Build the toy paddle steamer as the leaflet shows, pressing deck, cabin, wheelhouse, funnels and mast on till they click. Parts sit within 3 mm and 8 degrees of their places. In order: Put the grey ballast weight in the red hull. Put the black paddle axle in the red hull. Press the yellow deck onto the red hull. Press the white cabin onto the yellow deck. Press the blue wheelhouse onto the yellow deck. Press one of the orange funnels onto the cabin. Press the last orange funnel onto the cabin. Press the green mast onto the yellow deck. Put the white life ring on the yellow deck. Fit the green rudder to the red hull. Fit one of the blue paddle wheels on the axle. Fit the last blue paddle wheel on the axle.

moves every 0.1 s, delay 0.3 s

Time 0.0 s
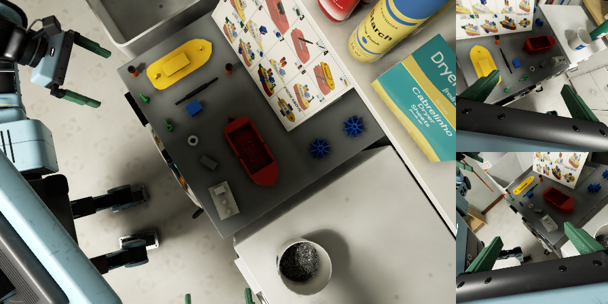C585 R496689196487560579598517504110e480715107 L432694308571567479492478403110e356718346

hold
B502498504
B507493515
B513487529
B520481543
B526476555
B531472564
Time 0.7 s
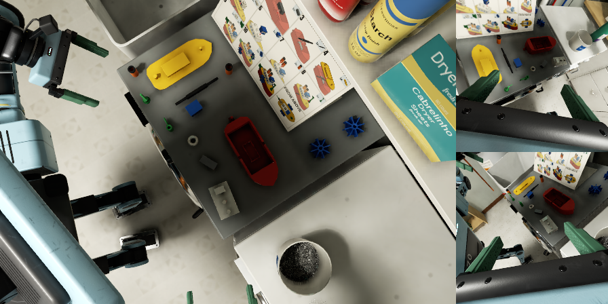C585 R497689198484560579598517507110e483715108 L431694308572567481495478403110e355718345

B534470570
B535469572
B534470572
B532471568
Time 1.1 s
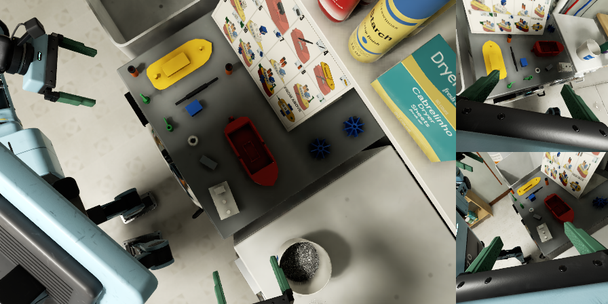C585 R511689211471560575596517524110e509715119 L426694308574567494511478403110e345718333

B529474561
B525478552
B519483540
B512488527
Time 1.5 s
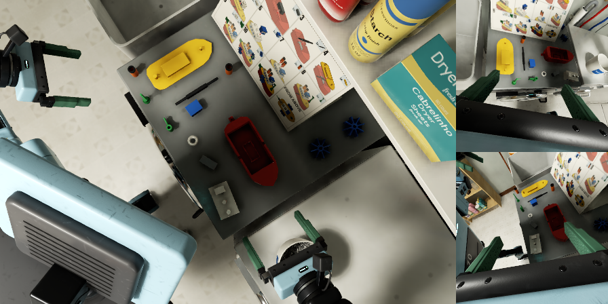C585 R524689231456560567588517544110e542715141 L420694308574567510532478408110e336718315

B505495512
hold
hold
hold
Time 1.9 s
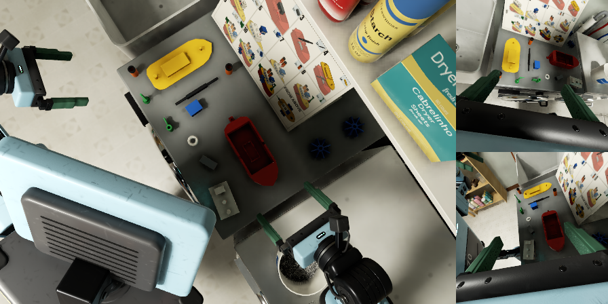C585 R529690243448560562583517553110e559715158 L418694308572567518542478412110e332718304

hold
L499508505500500500466
L496518512
L493527519500499500500
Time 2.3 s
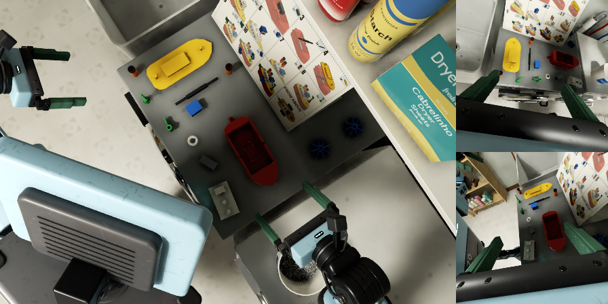C585 R528689243449560562583517553110e559715158 L417694308572567518542478412110e332718303

L491535524501498501500
L490542528501497501500
L489547532501496502500
L488550534501495502500
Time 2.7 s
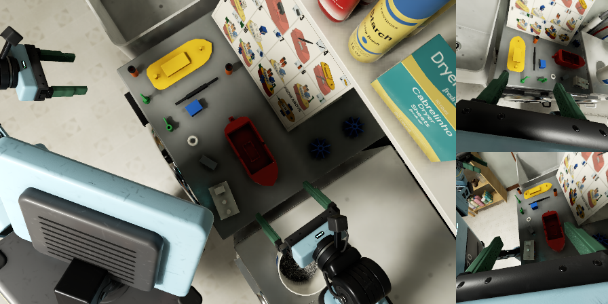C585 R528689243449560562583517553110e559715158 L415703314572567518542478412076e331726300

L488551534501494503500
L490553533501494503500
L495552527502493503500
L512545509502493503500
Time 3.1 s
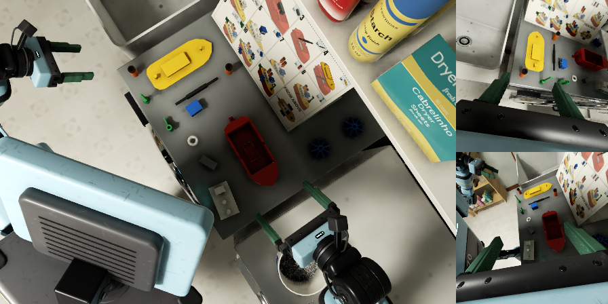C585 R528689243449560562583517553110e559715158 L410724328569569523548480415076e331742289

L531535491501492504500
L545518487501492504500
L552503491501492504500
L546498494501493503500
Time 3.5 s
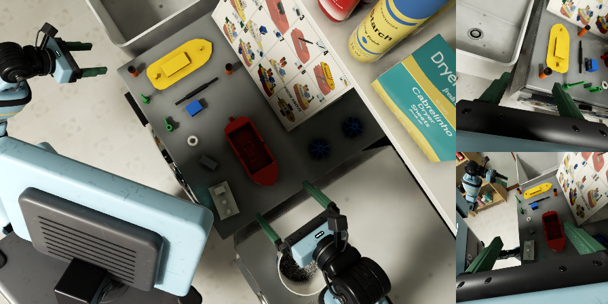C585 R528689243449560562583517553110e559715158 L412745335563572531557484420076e332752278

L534498495501495502500
L529497494500497501500e510464536
L528497494500497501500e511456537
L525498494500497501500
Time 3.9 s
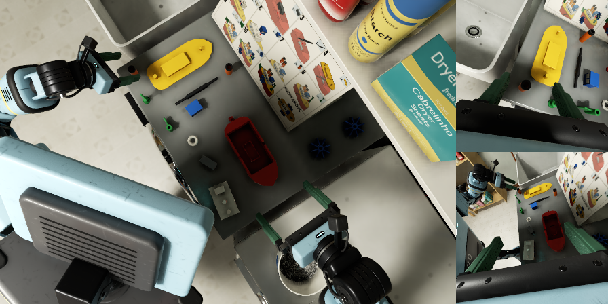C585 R528690243449560562583517553110e559714158 L432748332555575538566489426076e335744293

L520499493500498501500e517473524
L517499492500498501500e520491518
L517499492500498500500e526511512
L519499492500498500500e532523510
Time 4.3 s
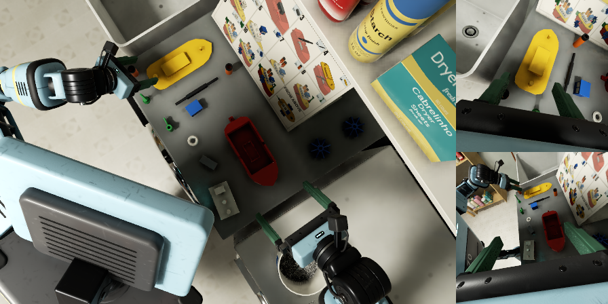C585 R528690243449560562583517553110e559715158 L444747329551576540570491429076e341728308

L521499489500498501500e539528509
L530499478500497502500e560534511
L540498465500496502500e579532510
L542497455501496502500e584514512
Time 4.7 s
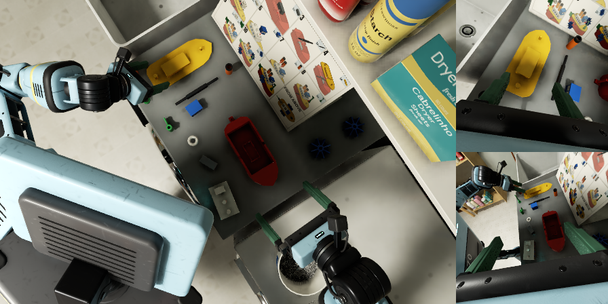C585 R528690243449560562583517553110e559715158 L452747325549576542572491431076e352731314

L536497452501496502500e575492512
L525499454500496502500e563481510
L517499458499497502500e550466511
L512500460499497502500e546452512
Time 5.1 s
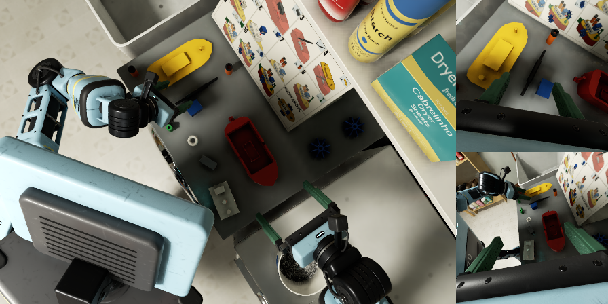C585 R528690243449560562583517553110e559714158 L468746309545577545575494435076e382742319

L508499458499496502500e549442508
L504499456498496502500e552441498
L503498452498496503500e558443487
L502499448499495503500e564449473
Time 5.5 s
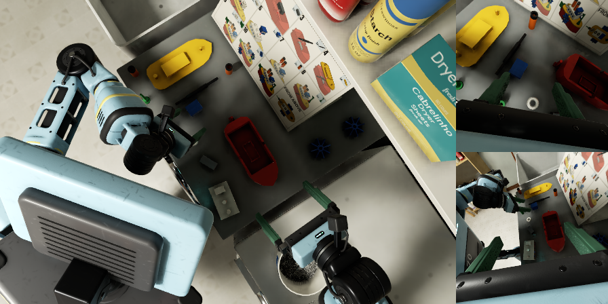C585 R528690243449560562583517553110e559714158 L476745290541578547579496439076e407727324

L506501451499495503500e559457465
L513506462499496503500e544468468
L515511477499497502500e528477476
L511513492499498501500e512484488
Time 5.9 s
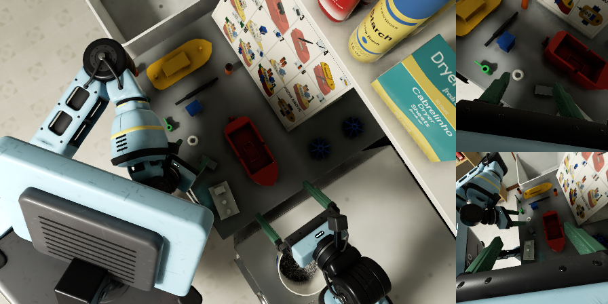C585 R528689243449560562583517553110e559715158 L478744268535579550583498444076e433703318

L506511500e502489497
L502506502e499493499
L501502501499500500500e498498502
L500500500
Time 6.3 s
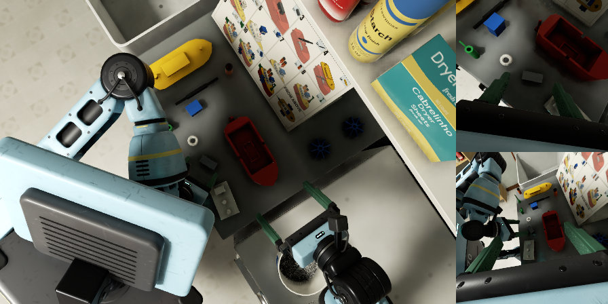C585 R528690243449560562583517553110e559715158 L483749260531581551585501447076e446692307

hold
L501503500
L503510502e501494498
L505516504e502489495
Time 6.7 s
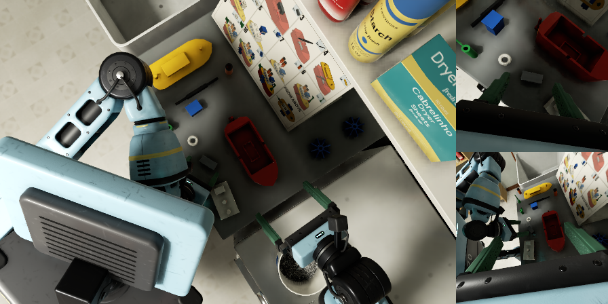C585 R528690243449560562583517553110e559715158 L483750261531581550585500447076e446691307

L506519506e502489496
L506520507e502494498
L505518507
L504513506
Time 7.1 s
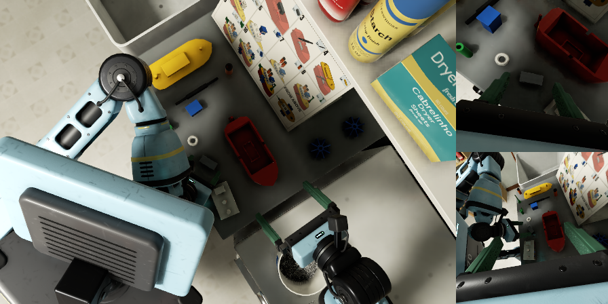C585 R528689243449560562583517553110e559715158 L485755262531581550585500447076e446688306

L503510505
L502506503
hold
hold
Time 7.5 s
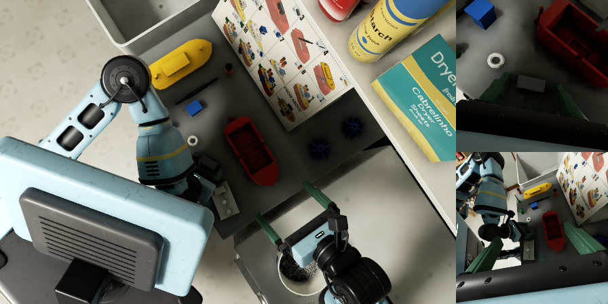C585 R528689243449560562583517553110e559715158 L487762264531581550585500447076e447688306

L500500500500500500462
hold
hold
hold
hold
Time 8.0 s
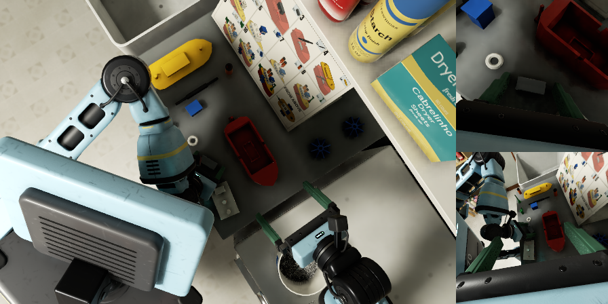C585 R528689243449560562583517553110e559715158 L487763265531581550585500447071e447690306

hold
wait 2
L500492500
L500481500
L501471500500503500500
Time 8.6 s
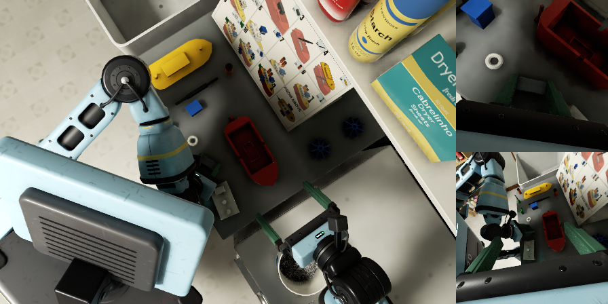C585 R528689243449560562583517553110e559715158 L487763265531581550585500447050e447690306

L504466500500507500500e487476505
L516466503500512500500e484475506
L529471507500515500500e483481508
L538482510500516500500e487492508
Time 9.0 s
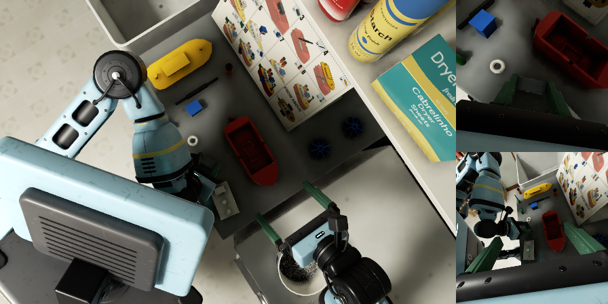C585 R528689243449560562583517553110e559715158 L488754265532581549583500444050e444685307

L542491510500517499500e492500506
L542499510500516499500e496505505
L541504511500515499500e500509503
L535510509500512500500e503512502
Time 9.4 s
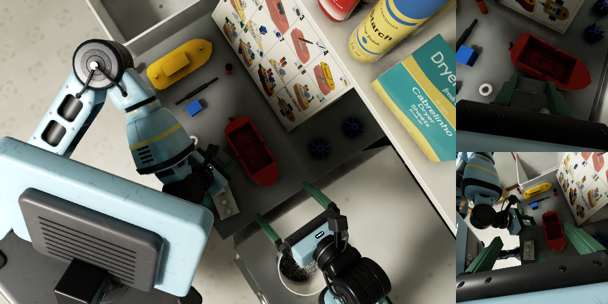C585 R528689243449560562583517553110e559715158 L501743268542581540569500427050e438678310

L525515507500508500500e504511501
L512517503500504500500
L504512500
L500508499
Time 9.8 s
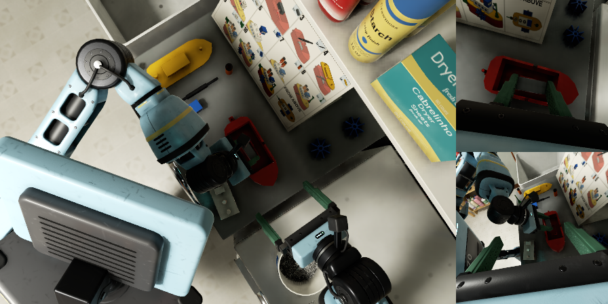C585 R528690243449560562583517553110e559714158 L517746272549581531553500415050e438681311

hold
hold
hold
hold
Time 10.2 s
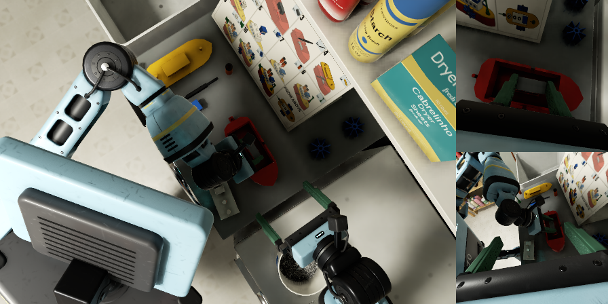C585 R528689243449560562583517553110e559714158 L519750273550581530551500414050e440684311

L499504500498500499500
L498508501497501498500
L498511501495501497500
L499512500494501496500
L499512499495500497500
L500510499496500498500
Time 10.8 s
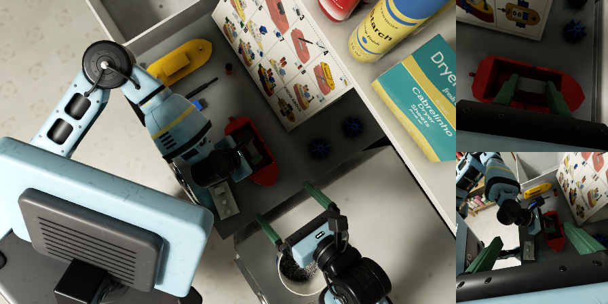C585 R528689243449560562583517553110e559714158 L518753273552581527551497414050e439686312

L500509500
L500508500
L499505501
L499505502
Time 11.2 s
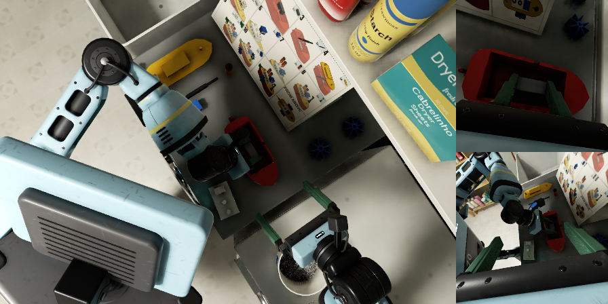C585 R528689243449560562583517553110e559714158 L518758273555581521550488414050e436691315

L499506502502500501500
L499507502504500503500
L499508501506500505500e512495491
L500509501507500505500
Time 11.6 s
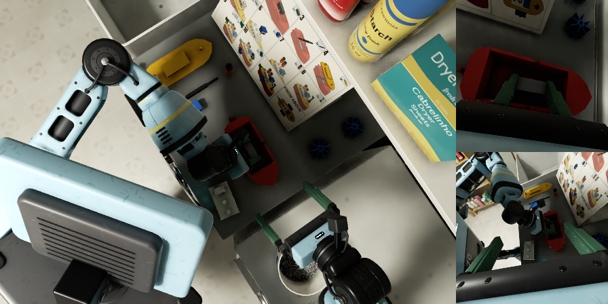C585 R528689242449560562583517553110e559714158 L518758273556580522550488414050e435693316

L500509501
hold
hold
L499508501500499501500
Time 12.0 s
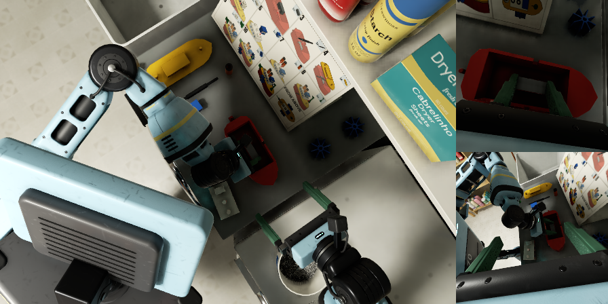C585 R528689242449560562583517553110e559715158 L518759273551580530550500413050e440690312

hold
hold
L499505501499500501500
L499502501
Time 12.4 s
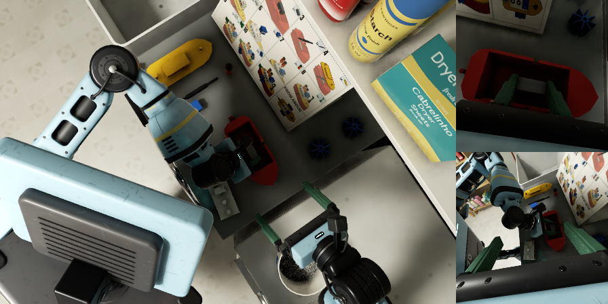C585 R528689243449560562583517553110e559715158 L518759273552580530550500413050e440690312

hold
L500501501
hold
hold
L500497501502500500500
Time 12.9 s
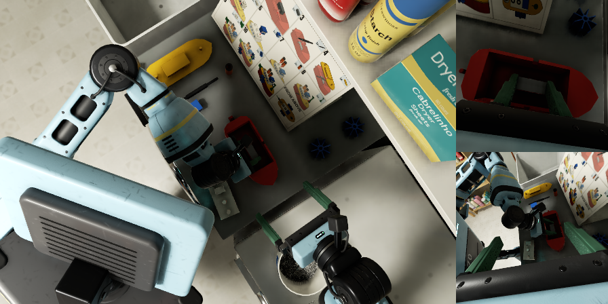C585 R528690243449560562583517553110e559715158 L518759273551581529550500413050e440690312

L500494501505500499500
L500490500508500498500
L500491500509501498500
L500497501509501498500
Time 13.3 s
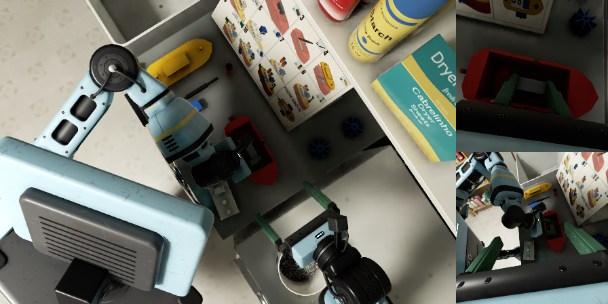C585 R528689243449560562583517553110e559715158 L518759273551581530550501413050e440690312

L500504501507500499500
L500508501
L500508500e502502499
L501506499e502501499
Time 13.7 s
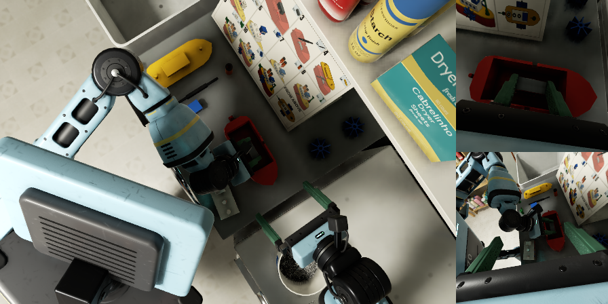C585 R528689243449560562583517553110e559715158 L518756273554575539549510414050e443688309

L501503497e503500497
L500504498498500499500
L500506500495500498500
L499506501493500496500
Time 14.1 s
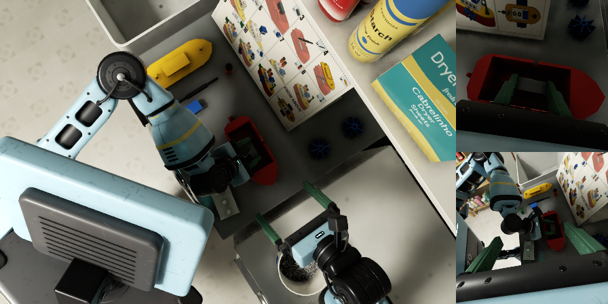C585 R528689243449560562583517553110e559715158 L519759273554573542550512414050e445689308

L498504501493500496500
L499504501495500498500
hold
hold
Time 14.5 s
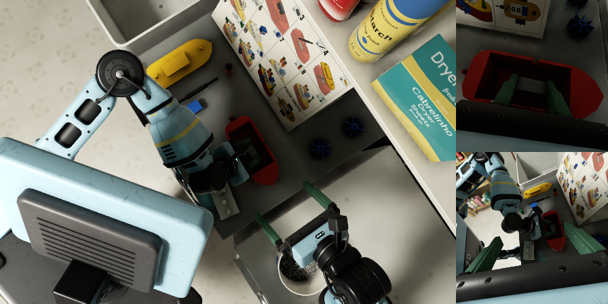C585 R528690243449560562583517553110e559714158 L519760273557573537550505414050e442691310

hold
L500503500498500504500
L501503500496500507500
L501502500496500507500
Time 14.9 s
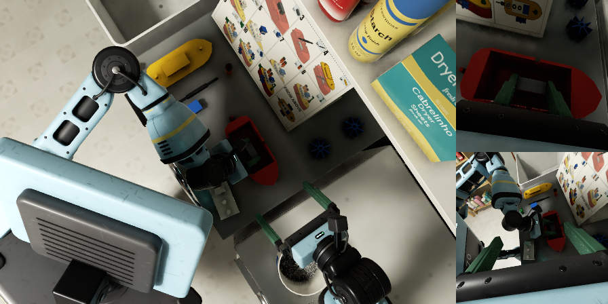C585 R528689243449560562583517553110e559714158 L519760273558574534550500414050e441692312

L501501500497500505500
L500501500498500503500
L500500500
hold
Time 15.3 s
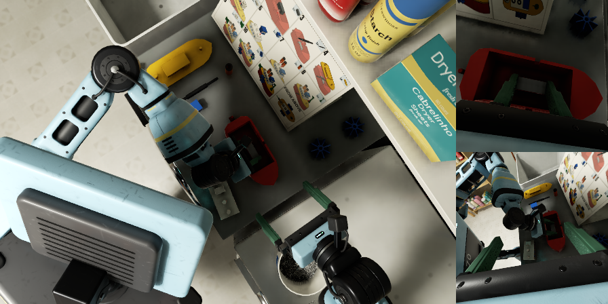C585 R528689243449560562583517553110e559714158 L519761273552580530550500414050e441691312

hold
L500500500500500500515
hold
hold
hold
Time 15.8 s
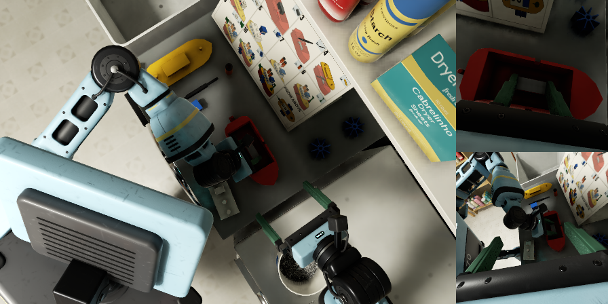C585 R528689243449560562583517553110e559714158 L519761273551581529550500413051e441691312

L498495499
L495486497e498488500
L490476497500499500481e494482501
L484467498499498501500e489478502
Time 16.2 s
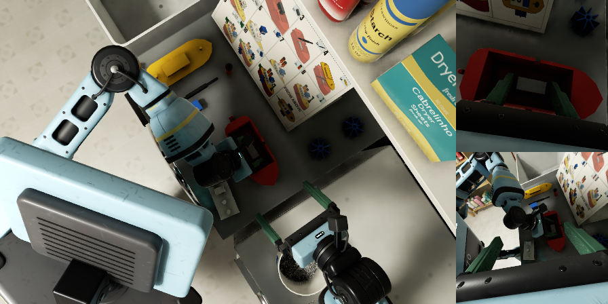C585 R528689243449560562583517553110e559714158 L519761273551581529550500413065e441691312

L476466507499495502500
L466478521498493503500
L462486533497491503500
L460494539497489504500e458495519
